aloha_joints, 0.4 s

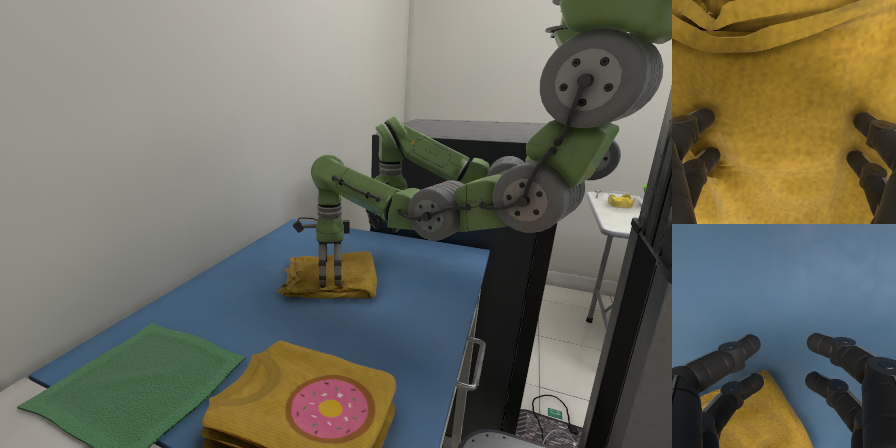R joints -2 -19 74 60 118 151 -61, 500 -186 95, 0 0 -100, -100 0 0, 37, tips 19 -26 146, 18 27 147, -18 26 147, -18 -26 147. L joints -21 18 39 44 137 124 -87, 588 10 24, 0 0 -100, 43 -90 0, 112, tips 18 64 146, 18 -64 147, -18 -64 147, -18 64 146. Torso joints 696. Base. Camera 182 823 488, 40 -85 -35, -90 -43 -1
[-0.365, 0.321, 0.678, 0.762, 2.385, 2.161, -1.514, 0.89, 0.018, 0.064, 0.146, 0.018, -0.064, 0.147, -0.018, -0.064, 0.147, -0.018, 0.064, 0.146, -0.030, -0.327, 1.289, 1.048, 2.056, 2.628, -1.057, 0.29, 0.019, -0.026, 0.146, 0.018, 0.027, 0.147, -0.018, 0.026, 0.147, -0.018, -0.026, 0.147, 0.696, 0.000, 0.000, 0.000]

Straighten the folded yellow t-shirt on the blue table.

[-0.360, 0.243, 0.711, 0.834, 2.356, 2.207, -1.363, 0.89, 0.018, 0.064, 0.147, 0.018, -0.065, 0.147, -0.018, -0.063, 0.147, -0.018, 0.063, 0.146, -0.031, -0.327, 1.290, 1.048, 2.055, 2.629, -1.058, 0.29, 0.019, -0.026, 0.146, 0.018, 0.026, 0.147, -0.018, 0.027, 0.147, -0.018, -0.027, 0.147, 0.696, 0.000, 0.000, 0.000]
